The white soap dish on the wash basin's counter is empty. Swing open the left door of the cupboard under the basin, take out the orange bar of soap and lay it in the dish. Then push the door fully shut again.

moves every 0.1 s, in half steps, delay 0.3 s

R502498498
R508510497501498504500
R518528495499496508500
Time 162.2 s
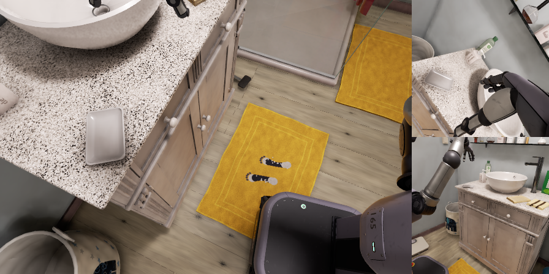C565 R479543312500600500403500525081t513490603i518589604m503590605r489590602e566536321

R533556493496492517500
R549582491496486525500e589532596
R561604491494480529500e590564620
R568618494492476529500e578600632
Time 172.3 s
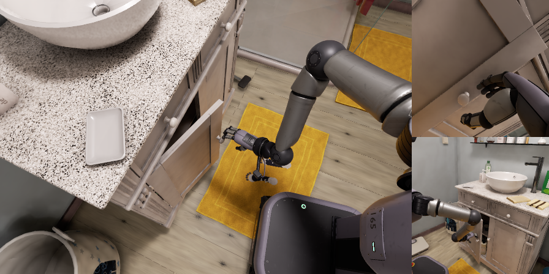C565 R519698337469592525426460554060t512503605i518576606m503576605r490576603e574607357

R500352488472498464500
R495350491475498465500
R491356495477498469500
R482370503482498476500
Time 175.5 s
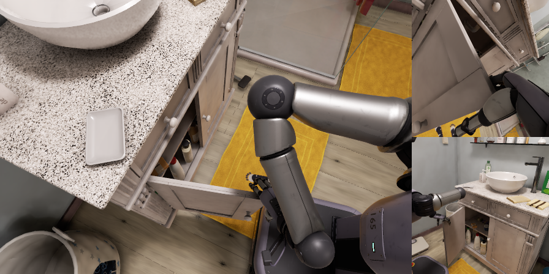C565 R532666277492598516462482591081t512490603i518589604m503589605r490589602e527596312

hold
hold
hold
R511494508500510500500e500490500
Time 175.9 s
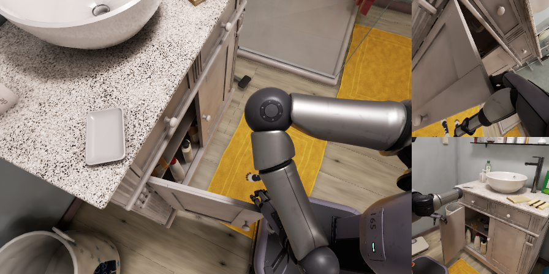C565 R532665271493599513461485591081t512490603i518589604m503589605r490589602e526596308

R521490521500518500500e498474502
R532488542502526500500e503456508
R536490564502528502500e507440517
R525498585504524501500e512420527
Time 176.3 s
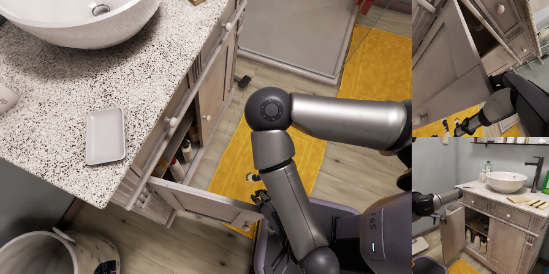C565 R533665272494599513465486593081t512490603i518588605m503589605r490589602e526595308

R507504600502518502500i500501500e521408531
R477514604500502498500e530416550
R454522600495486497500i500499500r500499500
R438528590491472495500t500501500i500499500m500499500
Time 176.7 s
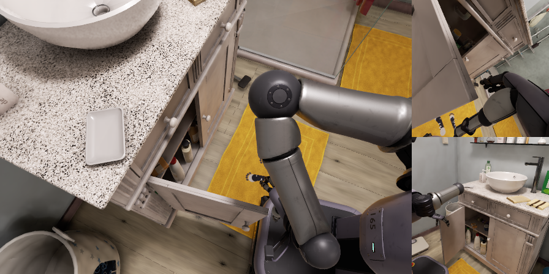C565 R538664282495599515477484596081t512490603i518588605m503589605r490589602e527588311

R433532581489462494500t501500500m501500500r500499500
R434532572489456494500t500501500m500499500
R437532566489454494500t500501501i500499501m500498500r500499500
R440534561491452493500
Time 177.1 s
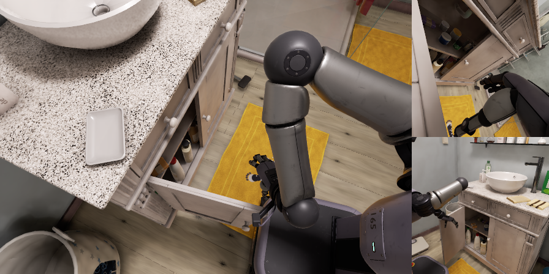C565 R529669299496599510467489594081t512491603i518587604m503589605r490588603e534575323

R442536557495452495500t500502501r500499500
R441544551497452496500m500499500
R438548547502452500500t500502501m501500500r500499500
R437556541505452503500t500506502i500497501m500499500
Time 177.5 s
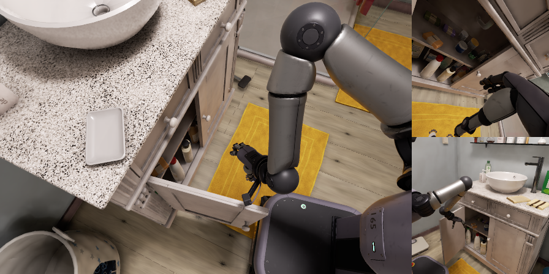C565 R521674308498600504446495584081t512491604i518587605m503587605r490587603e539572330

R437560538505454507500t500501500i500498500m500498500r500499500
R436564532508454511500t500503501
R437566527508456513500t500498500r500499500
R446560520508462515500t500503500m500499500
